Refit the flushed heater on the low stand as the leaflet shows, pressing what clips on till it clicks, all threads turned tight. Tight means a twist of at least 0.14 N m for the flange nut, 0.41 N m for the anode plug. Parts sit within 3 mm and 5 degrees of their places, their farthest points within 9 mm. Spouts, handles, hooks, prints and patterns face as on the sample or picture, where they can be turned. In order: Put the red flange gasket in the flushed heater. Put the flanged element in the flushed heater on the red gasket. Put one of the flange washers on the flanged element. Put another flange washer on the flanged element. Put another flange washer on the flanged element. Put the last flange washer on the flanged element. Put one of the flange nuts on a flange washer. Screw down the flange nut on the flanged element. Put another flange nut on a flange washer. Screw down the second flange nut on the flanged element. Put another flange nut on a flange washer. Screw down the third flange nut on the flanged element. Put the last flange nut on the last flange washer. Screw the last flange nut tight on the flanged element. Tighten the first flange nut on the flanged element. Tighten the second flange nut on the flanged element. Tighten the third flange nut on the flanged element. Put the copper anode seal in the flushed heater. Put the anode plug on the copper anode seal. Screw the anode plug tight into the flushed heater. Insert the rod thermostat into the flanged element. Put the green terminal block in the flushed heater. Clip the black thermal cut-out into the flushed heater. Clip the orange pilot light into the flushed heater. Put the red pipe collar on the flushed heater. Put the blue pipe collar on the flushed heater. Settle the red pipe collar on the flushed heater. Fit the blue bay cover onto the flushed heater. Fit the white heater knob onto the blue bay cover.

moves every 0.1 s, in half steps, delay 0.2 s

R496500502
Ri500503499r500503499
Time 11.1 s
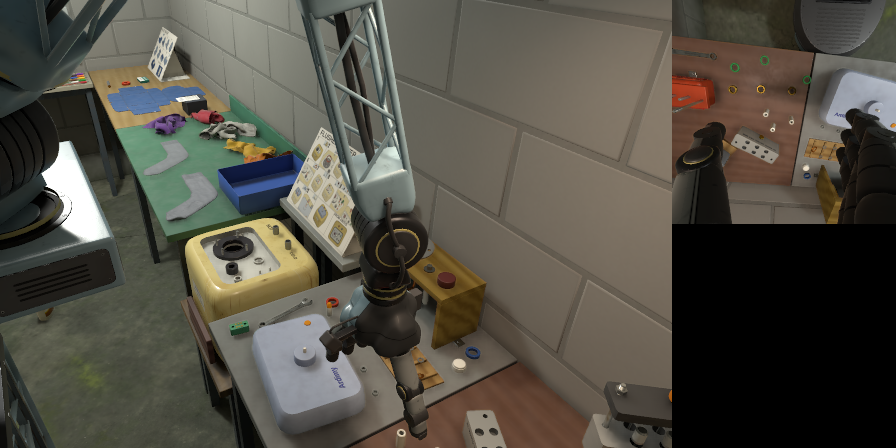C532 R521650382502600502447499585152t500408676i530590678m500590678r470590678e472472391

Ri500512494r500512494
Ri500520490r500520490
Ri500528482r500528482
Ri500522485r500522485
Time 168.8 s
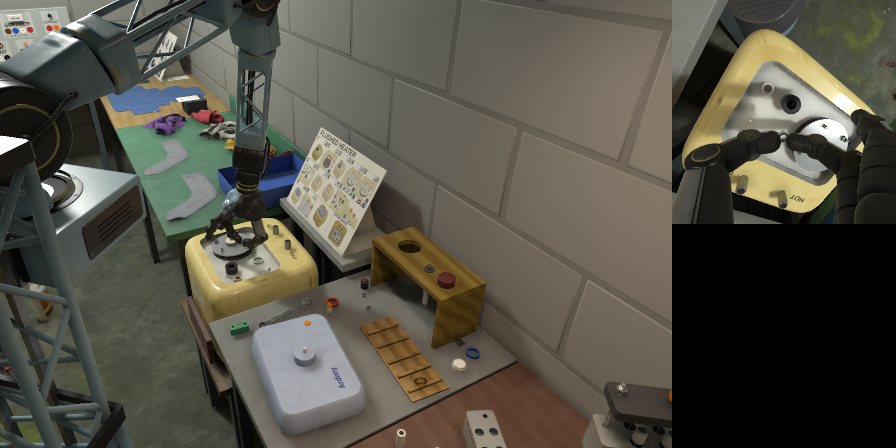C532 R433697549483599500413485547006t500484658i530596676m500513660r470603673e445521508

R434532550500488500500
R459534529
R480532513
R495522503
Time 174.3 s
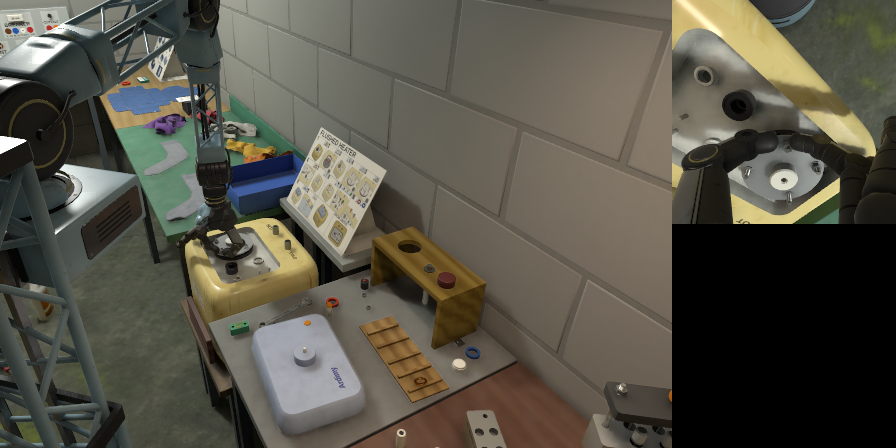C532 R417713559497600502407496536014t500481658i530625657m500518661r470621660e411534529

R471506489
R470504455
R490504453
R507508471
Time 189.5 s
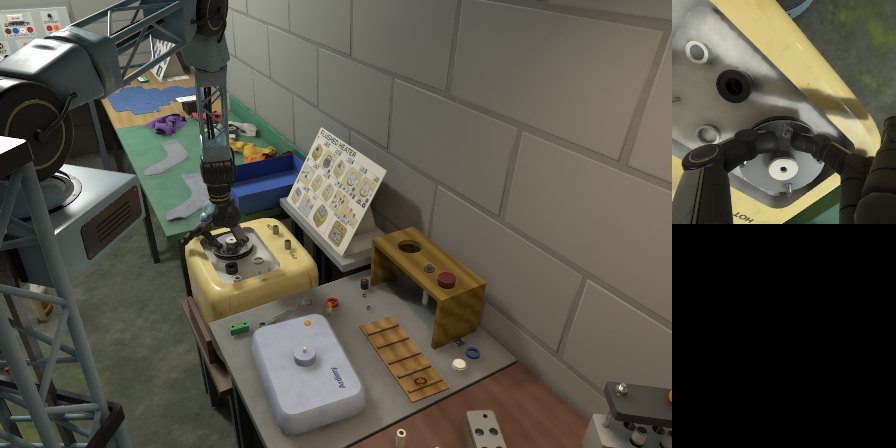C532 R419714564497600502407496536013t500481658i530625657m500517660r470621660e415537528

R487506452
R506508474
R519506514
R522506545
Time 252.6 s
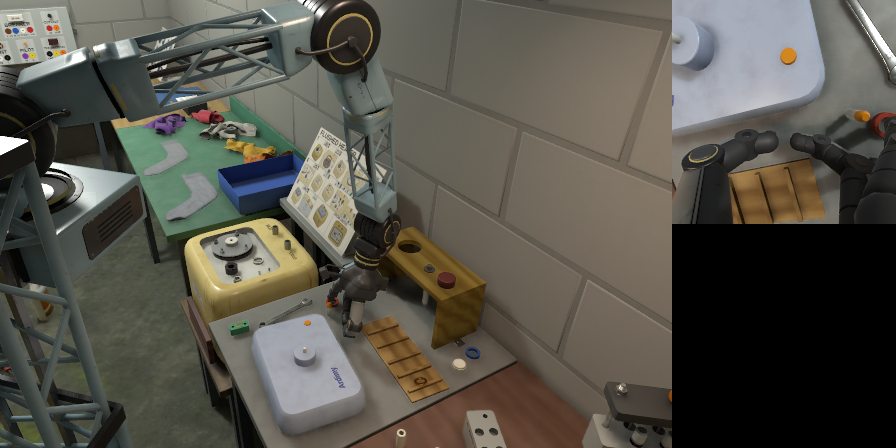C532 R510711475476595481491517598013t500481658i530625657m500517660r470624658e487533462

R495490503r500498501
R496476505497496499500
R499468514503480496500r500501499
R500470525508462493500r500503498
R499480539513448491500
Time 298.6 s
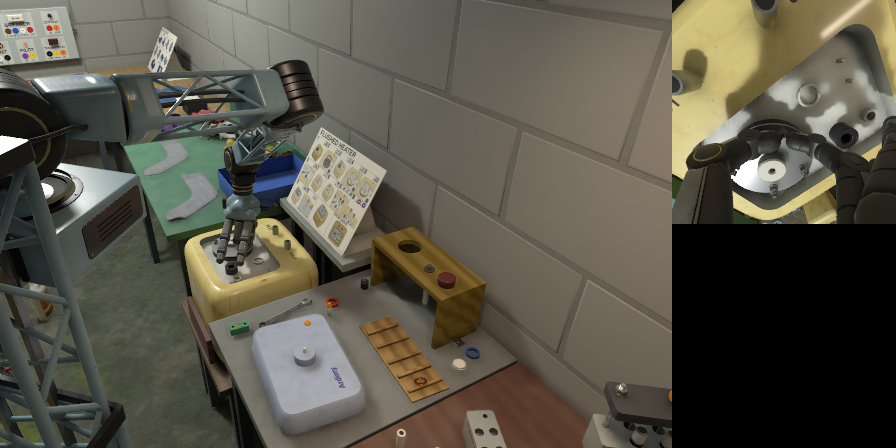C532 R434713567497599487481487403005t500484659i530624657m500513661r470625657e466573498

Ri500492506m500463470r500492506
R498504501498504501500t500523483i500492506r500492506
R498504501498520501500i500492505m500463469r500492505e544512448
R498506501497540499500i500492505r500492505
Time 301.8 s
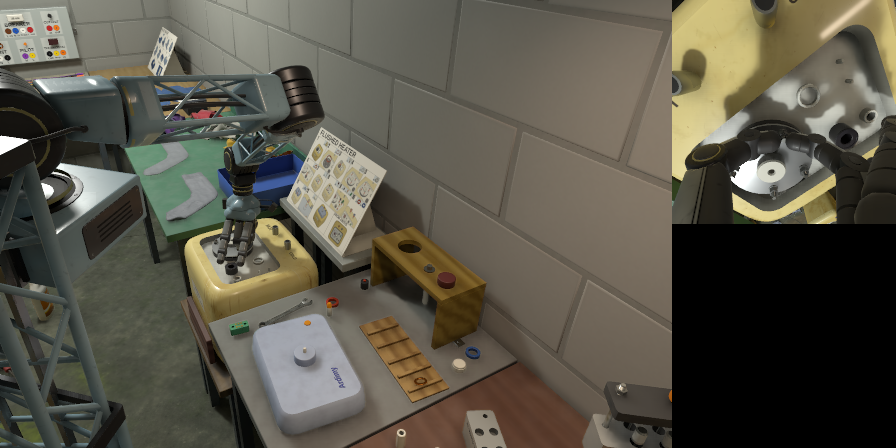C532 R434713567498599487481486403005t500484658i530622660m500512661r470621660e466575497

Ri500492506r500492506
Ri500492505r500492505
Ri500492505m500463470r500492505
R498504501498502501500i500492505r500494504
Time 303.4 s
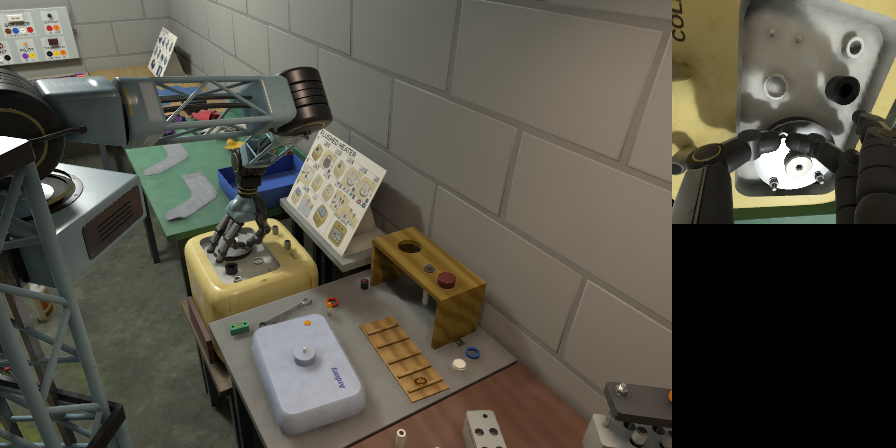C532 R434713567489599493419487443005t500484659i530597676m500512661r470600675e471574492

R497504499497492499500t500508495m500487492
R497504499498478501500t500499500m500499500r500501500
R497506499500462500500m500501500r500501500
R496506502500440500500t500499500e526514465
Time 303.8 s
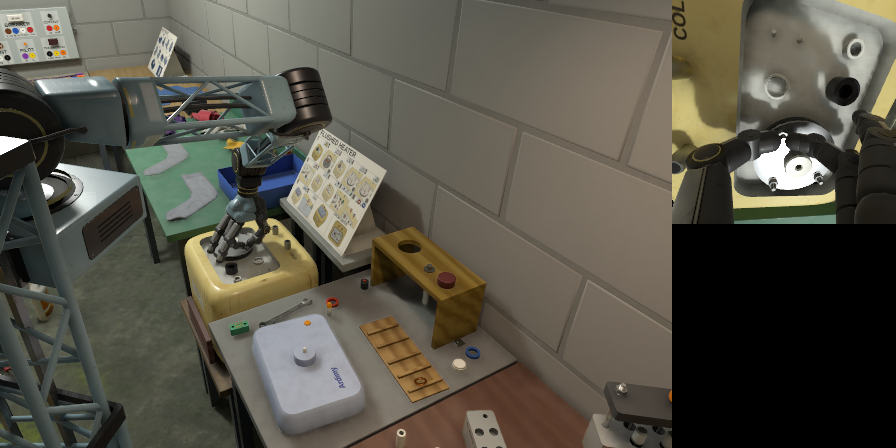C532 R434713567489599492421486441005t500484659i530597676m500512661r470599675e470575492

R496504502499422498500t500499500m500502500
R496504502500414500500t500497500m500503500e523512471
R496504502500420500500t500504498i500527482m500495497r500524483
R498504501499448498500t500506497i500524484m500492495r500521485
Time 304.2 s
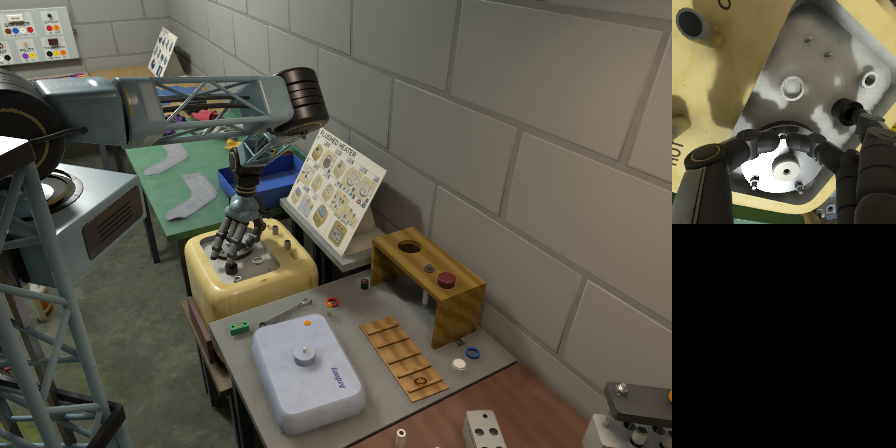C532 R434713567493599488450486414008t500482659i530597676m500513662r470600675e468575495

R497504504499480498500i500517488m500491496r500515489
Rt500506497i500504496m500491496r500502498
Rt500506497i500502498m500490495r500498502
Rm500489494r500497502
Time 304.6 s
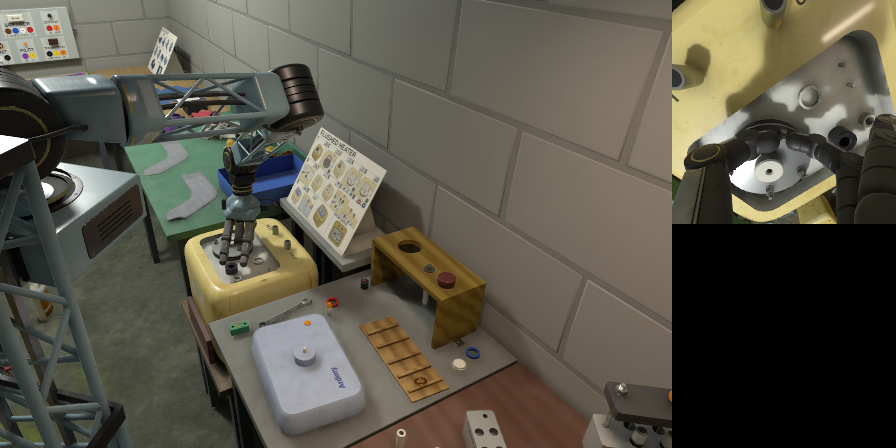C532 R434713567499599487487486402007t500483659i530618663m500513661r470619662e466574497

Rt500507496i500504497r500497503
Rm500488493r500497502
hold
Rt500508495i500501499m500486492r500499500
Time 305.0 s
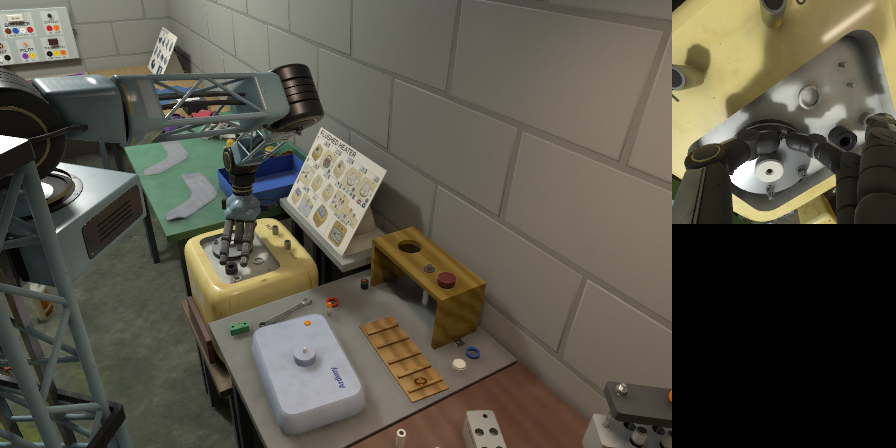C532 R434713567498599487486487402006t500483659i530615665m500513661r470616664e466574497

Rt500509495r500498501
Rm500485491
R498502501i500498501m500484491
Rt500510494i500497502m500483490r500498501
Rt500511494i500496503r500498501
Rt500511493i500495503m500482489r500498501
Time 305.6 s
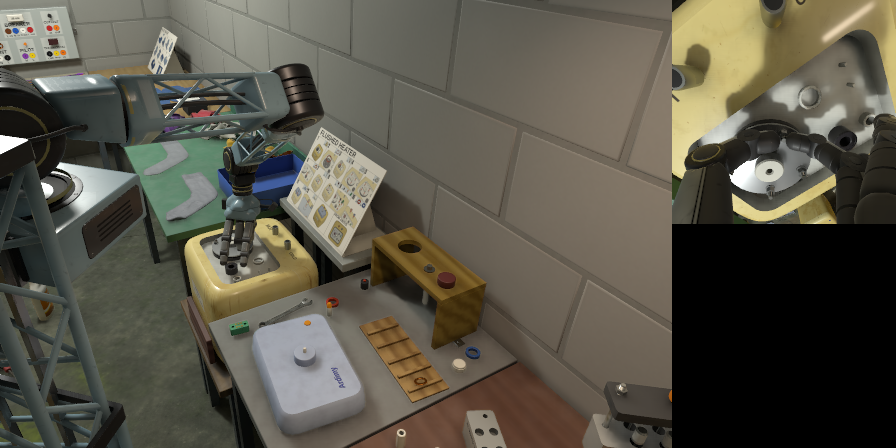C532 R434713567498599487486487402006t500483659i530615664m500512661r470612666e466574497

hold
Rt500512493i500496502m500481488r500499501
hold
Rt500513492i500498501m500479487r500498502
R496502502
Rt500514491i500499501m500478485r500498502e543512449
hold
Rt500515490i500498502m500477484r500498501
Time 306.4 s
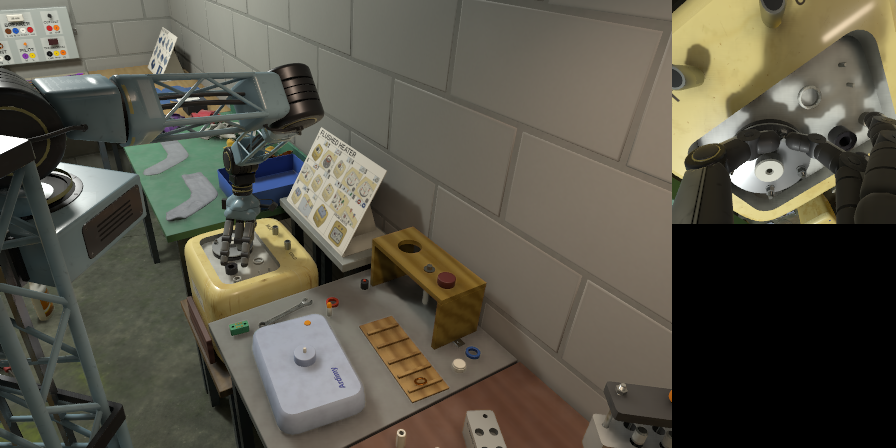C532 R434713567498599487486487402006t500483659i530609668m500512661r470609669e466574497

hold
Rt500516490i500498502m500476483
Ri500498501m500475482r500498501
hold
Rt500517489m500474481r500498501
Rt500517488i500498501m500473480r500498501
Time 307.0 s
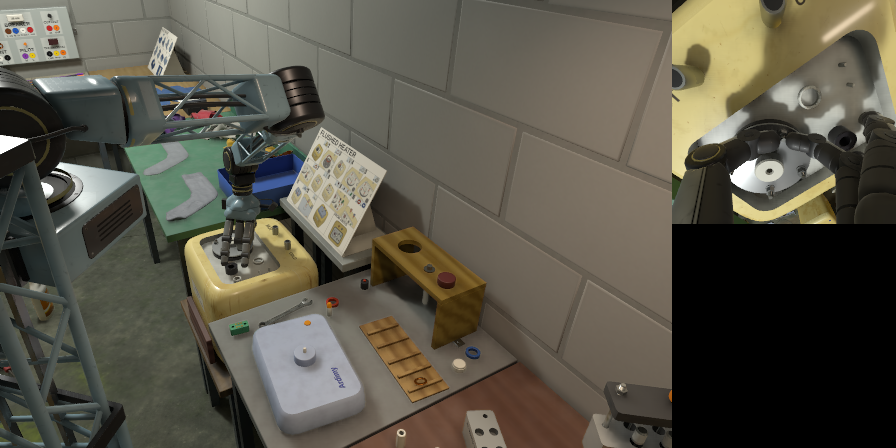C532 R434713567498599487486487402006t500483659i530605671m500512661r470606671e467575496

hold
Rt500518488i500498501m500472479r500498501
hold
Rt500519487i500498501m500471478r500498501
R496500502
Rt500520486i500498501m500470476r500498501
hold
Ri500498501m500468475r500498501
hold
R496500502498504501500t500521485i500498501m500467474r500498501
R496500502498520501500
R496500502500542500500t500522484i500498501m500467472r500497501
R496500502499564498500e550506441
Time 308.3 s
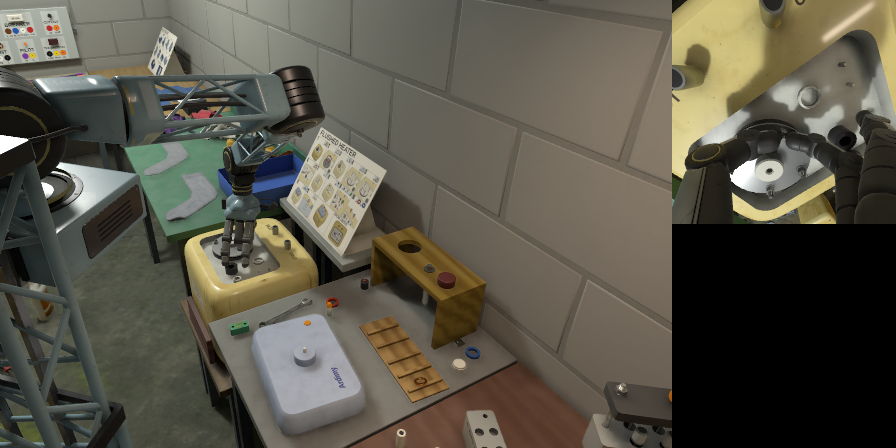C532 R434713567498599487486487402006t500483659i530601673m500512662r470601673e467575496

R496500502497578499500t500523483i500497501m500465471r500498501
R496500502498586501500e552508437
R496500502500586500500t500524482i500498501m500465469r500498501
R496500502500586500500e553504434
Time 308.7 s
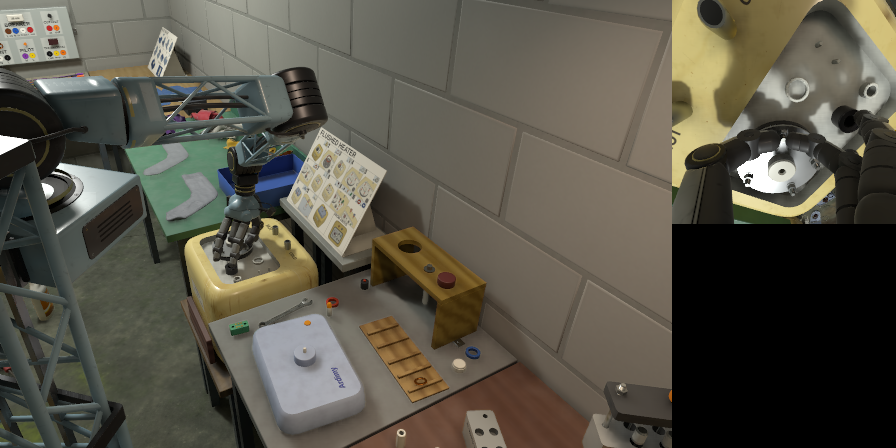C532 R434713567493599488448486416006t500483659i530599674m500512662r470598674e468575494

R496500500497580499500i500498501m500464468r500498501
R496500500498552501500
R496500500498522501500
hold
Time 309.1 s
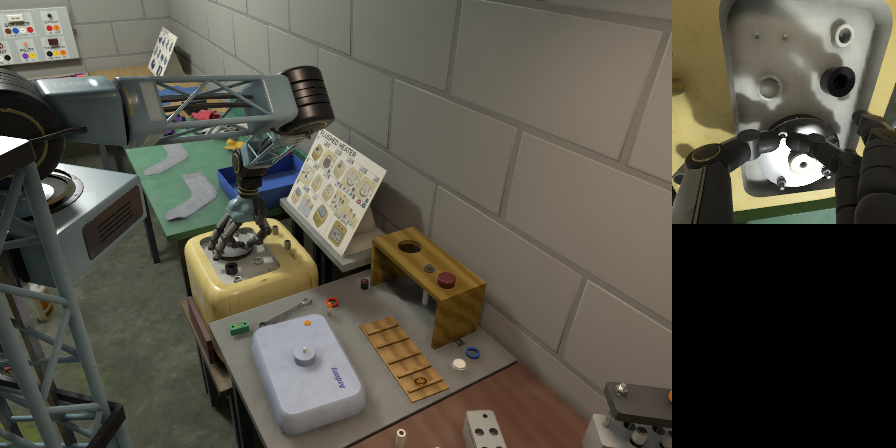C532 R434713567487599495409487461006t500483660i530597675m500512662r470596675e472573491

hold
hold
hold
R497502499498496501500t500523484m500466472r500499501
R497504499498490501500t500511493m500483489e537520447
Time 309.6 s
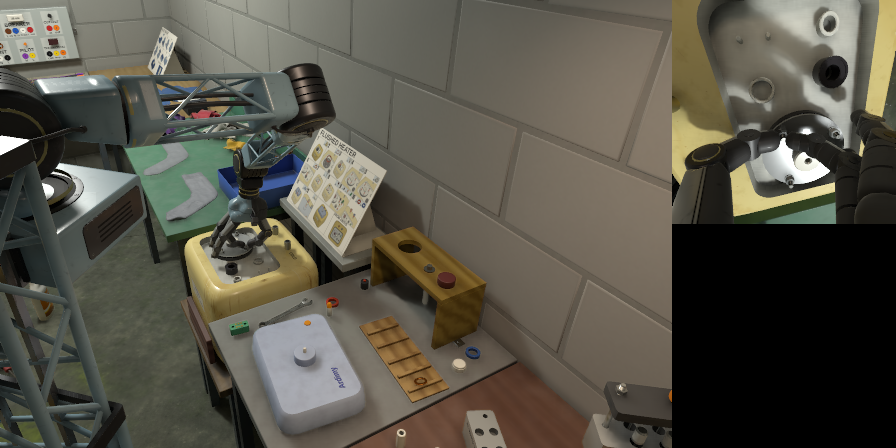C532 R434713567487599496406486469006t500483660i530595676m500512662r470596676e472572491

R497506499500472500500t500499500m500499500r500500499
R497506499500452500500m500501500r500500499e533528452
R497504499499430498500t500499500e531538453
R498504501499418498500t500498500m500502500r500501500
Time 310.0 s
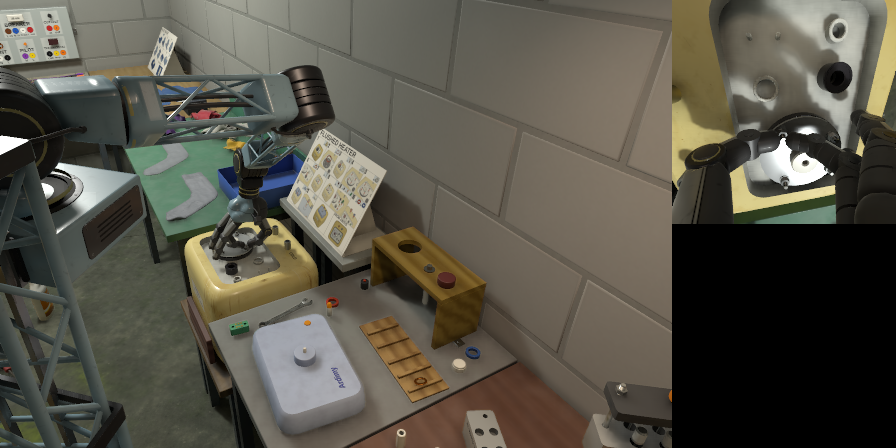C532 R434713567487599495411486456006t500483659i530595676m500512662r470595676e472573491

R498504501500412500500t500497500m500503500e520518473
R496504502498410501500t500495500i500505498m500506500r500506498e520510473
R496506502499408498500t500503498i500528482m500497498r500529482
R497504504499434498500t500508498i500529481m500492498e526504468
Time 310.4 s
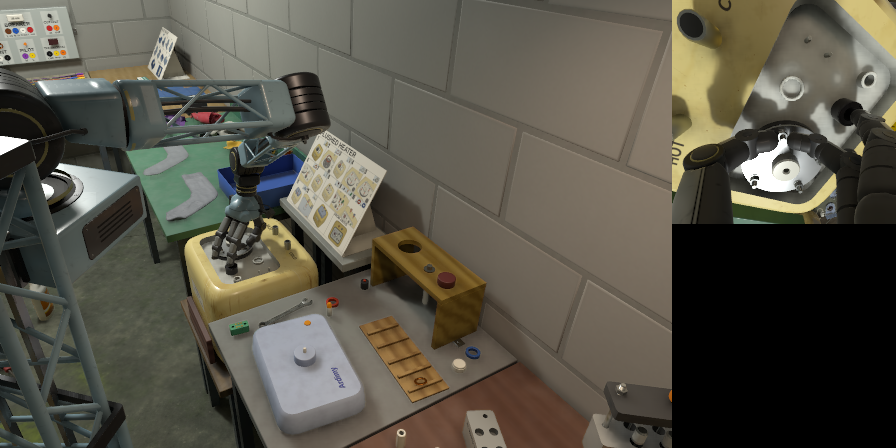C532 R434713566492599488451486414011t500481660i530595676m500514662r470596675e470577492

R496502502499470498500t500507498m500493498
Rt500506499m500499499
Rt500506496i500501500m500489493r500500499
Rt500515490i500494505m500476483r500496503
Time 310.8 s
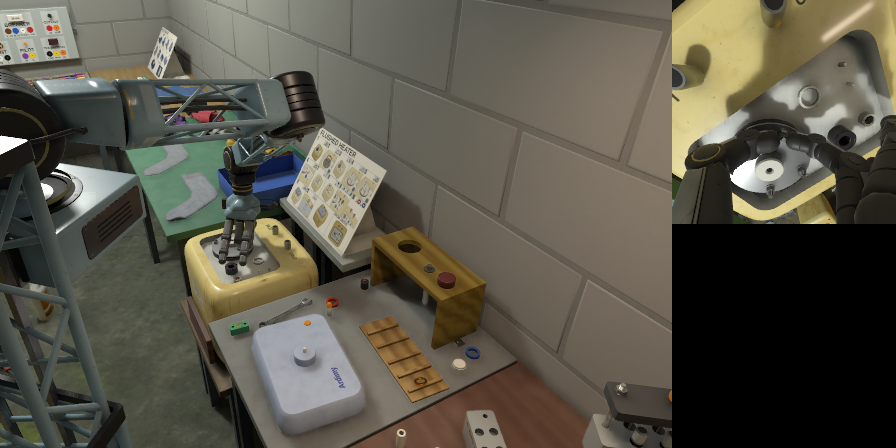C532 R434713567498599486487486402006t500483659i530623658m500512662r470623658e467577495

Rt500522484i500493506m500465472r500493506
Rt500523483i500492506m500464470r500492506
Rt500524482i500492506m500463469r500492506
Ri500492506r500492506
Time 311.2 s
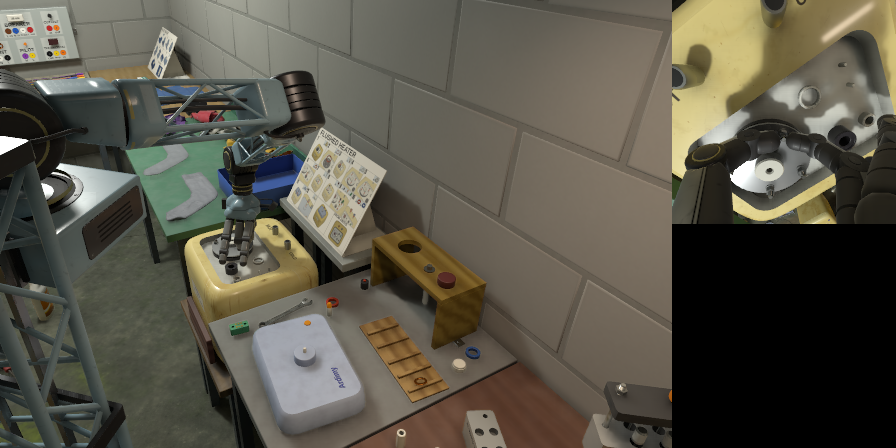C532 R434713567498599486487486402006t500483659i530619662m500513661r470619661e467577495

Ri500492505r500492505
Ri500492505r500492505
R498506501498516501500i500492505r500492505
R498506501498536501500i500492505r500492505
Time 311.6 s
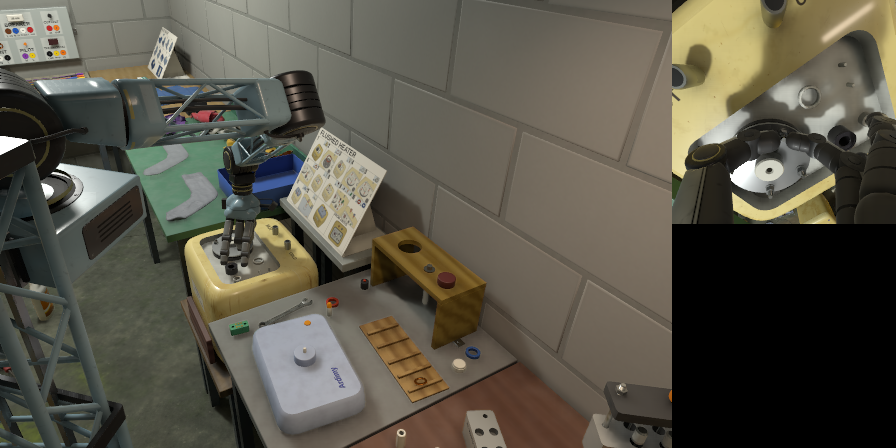C532 R434713567498599486487486402006t500483659i530609668m500512662r470609669e467577495

R498506501500556500500i500492505r500492505e548510442
R500506500500572500500i500493504r500493504
R500506500498582501500e551510435
R497506499497584499500e553510430
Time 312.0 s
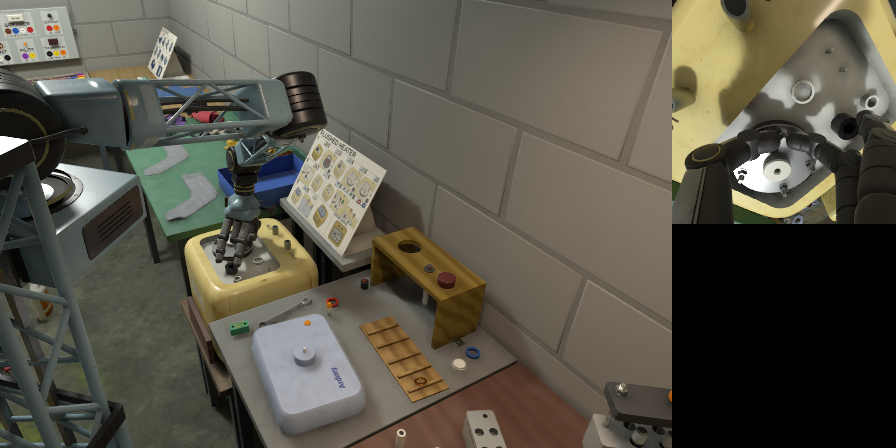C532 R434713567494599488460487409006t500483659i530600674m500513662r470600674e468577494

R497506499497562499500
R497504499
hold
hold
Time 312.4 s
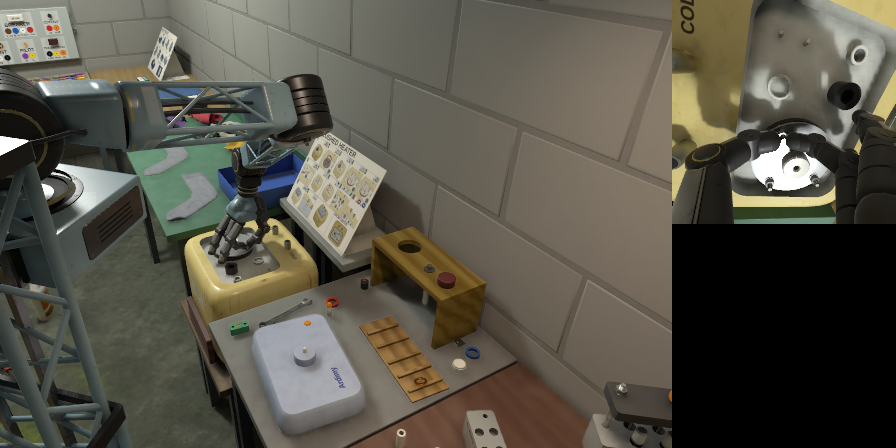C532 R435713567489599492423486438005t500484659i530597676m500512662r470597676e471577491

R496504502500498500500t500516489m500473481
R496504502500494500500t500504498m500493497
R496504502500480500500t500499500m500500501
R496504502498464501500m500501500
R496506502499444498500t500499500e525512466
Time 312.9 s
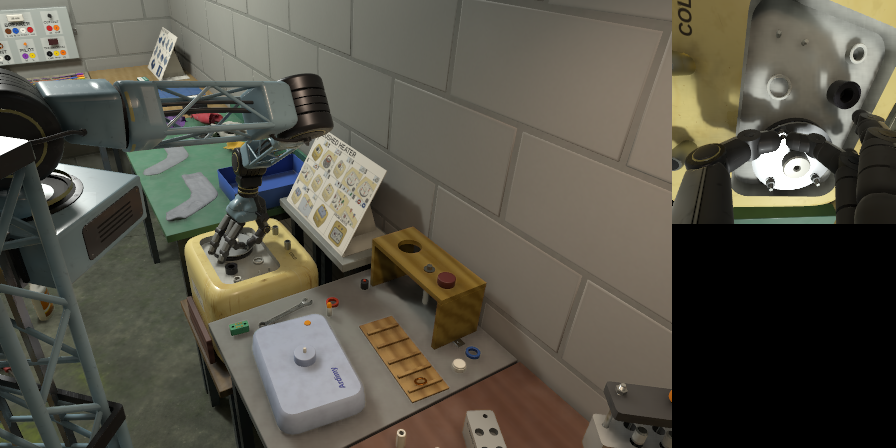C532 R435713567489599492423486437005t500484659i530597676m500512662r470597676e471577491

R498506501499428498500t500498500m500502500
R498504501500420500500t500495500m500504500e523508471
R496502502500424500500t500501499i500527481m500496498r500528481
R496504502500450500500m500496498
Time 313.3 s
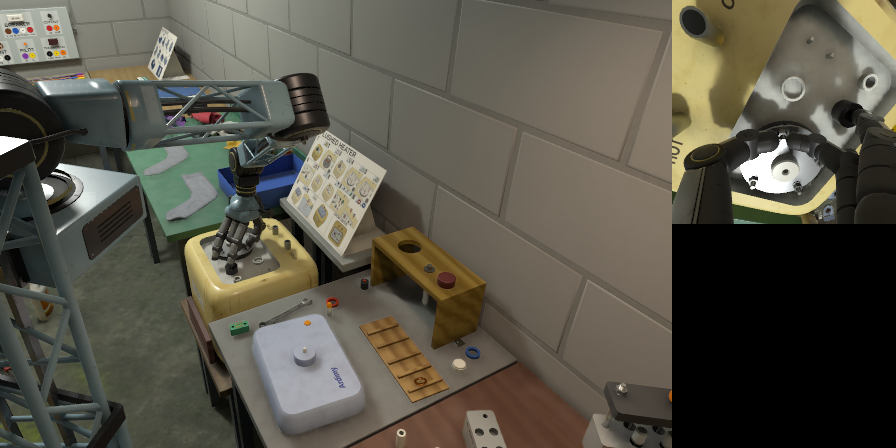C532 R435713566493599488452487414008t500482659i530597676m500513662r470597676e469577493

Rt500509496i500520486m500487493r500519486
Rt500516491i500501500m500477485r500502498
Rt500522486i500494505m500467474r500494505
Rt500524483i500492506m500465470r500492506
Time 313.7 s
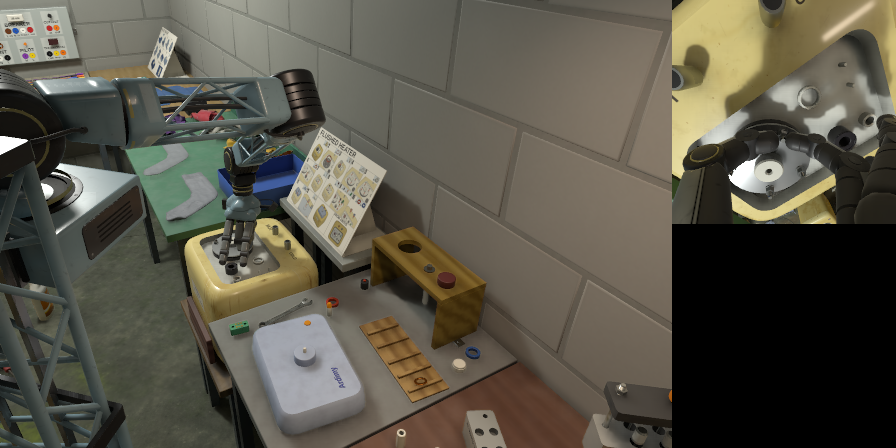C532 R435713566498599487487487402006t500482658i530621660m500512661r470622660e467576495

Rt500524483i500492506m500464469r500492506
Rt500524483i500492505m500463469r500492506
Ri500492505r500492505
Ri500492505r500492505
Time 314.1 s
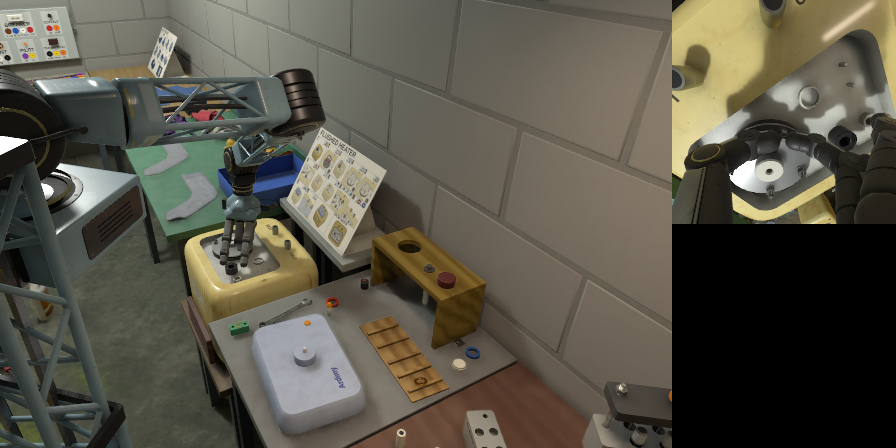C532 R435713567498599487486487402006t500483659i530614666m500512661r470614666e467576495

Ri500492505r500493504
R498504501497504499500i500492505r500492504
R498504501497520499500e542514447
R498504501497540499500i500496502m500463468r500494503
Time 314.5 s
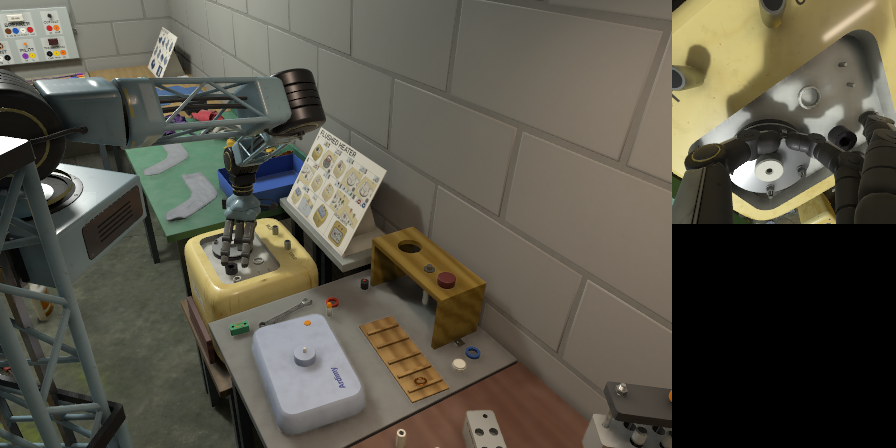C532 R435713567498599487486487402005t500483659i530604672m500512662r470605671e467576495

R498504501500562500500r500494503
R498504501500576500500e553510434
R498504501500582500500i500498500
R498506501498578501500e549512436
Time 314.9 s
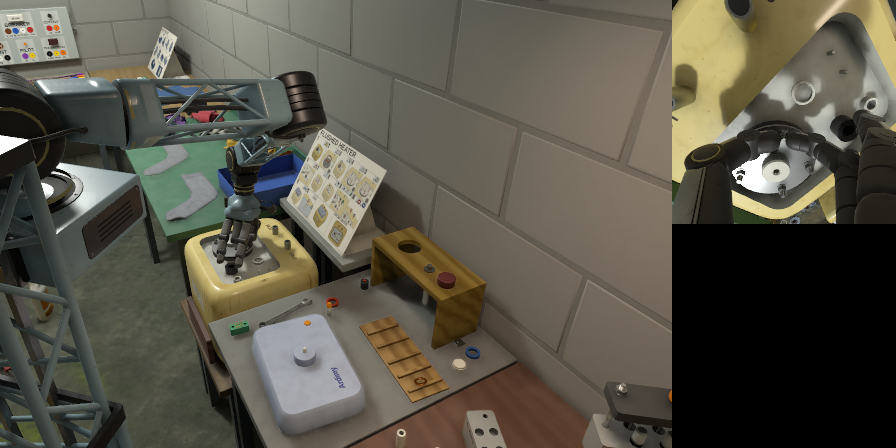C532 R435713567495599487462486408006t500483659i530598675m500512662r470598675e468577494

R496506502498550501500i500498501
R496504502498520501500
hold
hold
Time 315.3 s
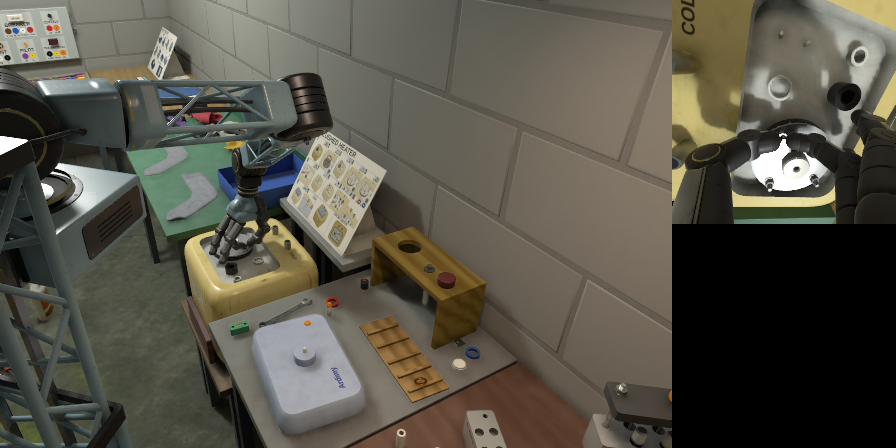C532 R435713567489599492423486438005t500484659i530596676m500512662r470595676e471577491

Rt500519488m500470477
R496504502499498498500t500507496m500488493
R496502502t500499500m500500501
R496498502m500501500
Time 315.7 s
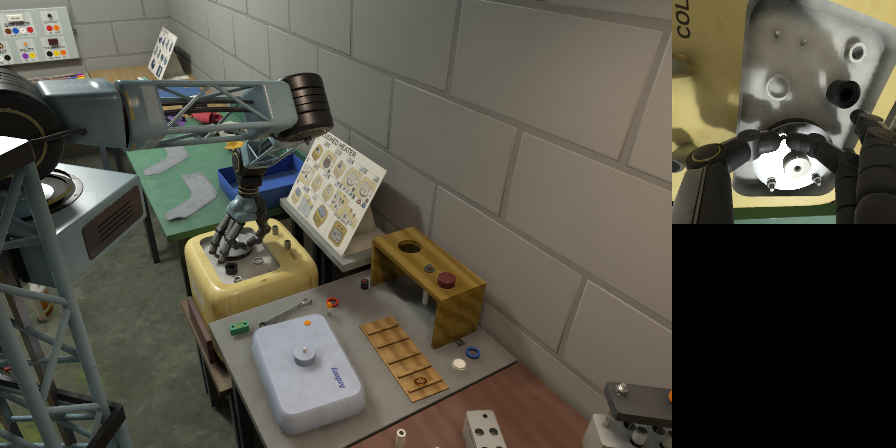C532 R435713567489599492422486439005t500484659i530595676m500512662r470595677e472576490

R496486502t500499500
R496474502498504501500t500498500m500502500e545494441
R493468504498528501500t500497499i500507496m500504499r500507497e547490440
R487472505498556501500t500497499i500517491m500505498r500517491e547480440
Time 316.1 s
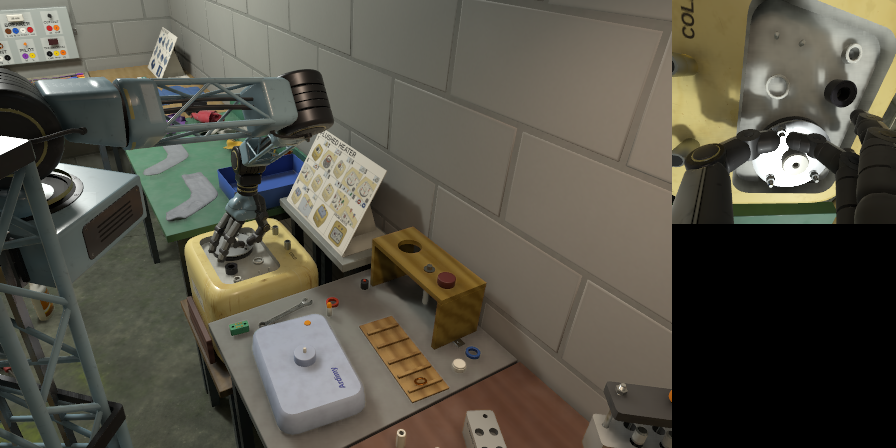C532 R434710567489599492422487439007t500483659i530595676m500513662r470595677e471575491

R474480507500574500500t500499499i500519489m500503498r500521487e530444467
R468490508497580499500i500516489r500519487e505412502
R466492512497580499500t500501500i500508494r500512491
R465496510498576501500i500507495r500509492e472402524
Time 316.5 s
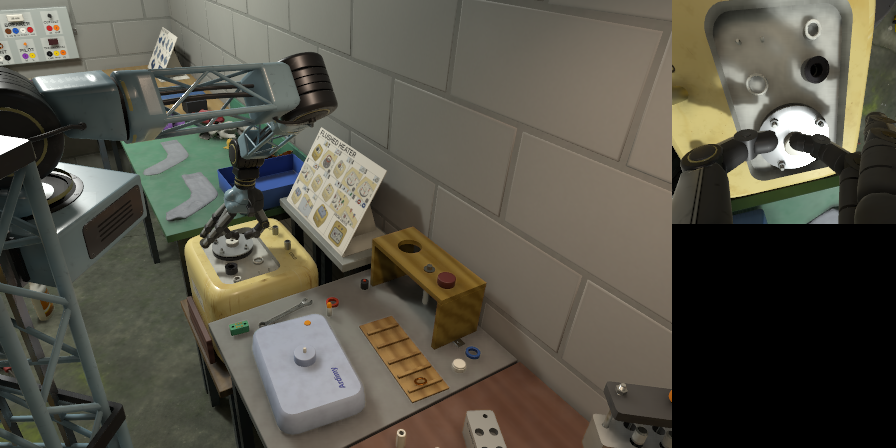C532 R431705567486599497404486475013t500480658i530613667m500517661r470612667e472567491

R467500507498574501500i500507494r500506495e453396535
R468496516499576498500i500505496e453414531
R461504512499576498500i500505496e482454505
R465506508499574498500e494468497
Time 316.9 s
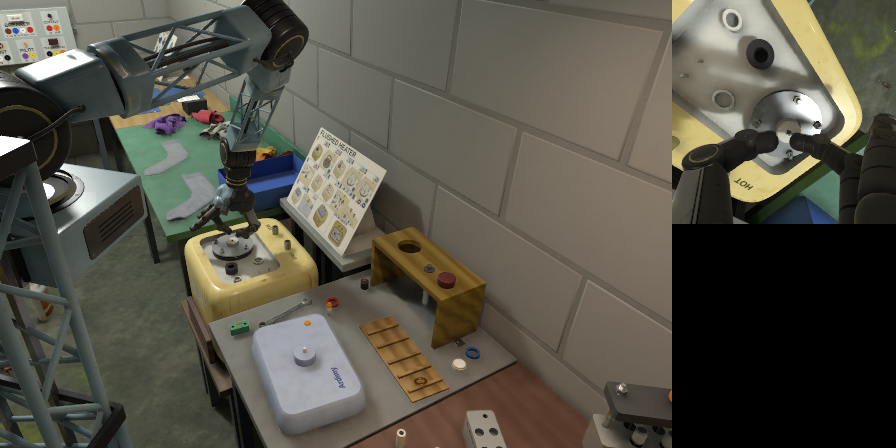C532 R425703570486599505406485530013t500481658i530617664m500517660r470623658e455544507

R466508505497574499500i500505496e488476502
R459510509497574499500i500504496e482478505
R458514507499574498500e479482507
R463514507499574498500i500504497e476484506
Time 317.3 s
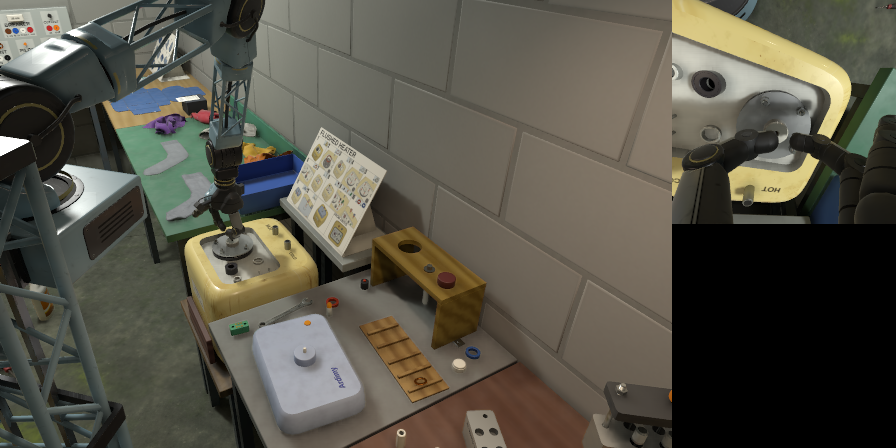C532 R418703572490599511435485574013t500481658i530622660m500517660r470624657e434532519

R469518506499572498500i500505496e482494505
R473524506499566498500i500504496e500502500
R480526504499556498500i500501499e520506496
R488526500500538500500e552512490
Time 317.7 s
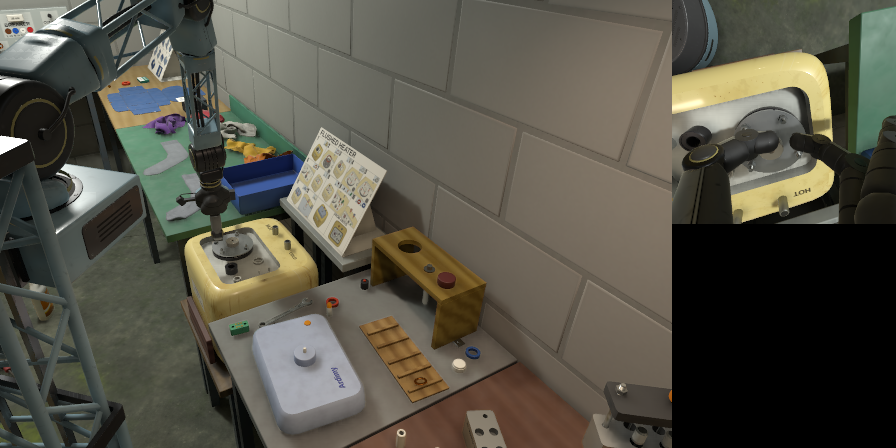C532 R411705574497599515482485597013t500481658i530625657m500517660r470624657e408529529

R496522500500520500500i500503497
R499516498499508498500i500503497
hold
hold
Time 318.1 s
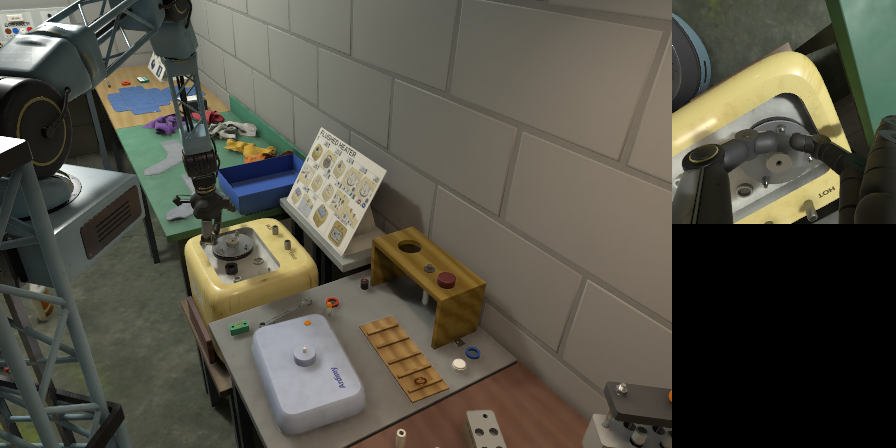C532 R409708574500599516506484599013t500481658i530623659m500517660r470624657e395531532

hold
hold
R496508502498500501500
R496510502
R497512499
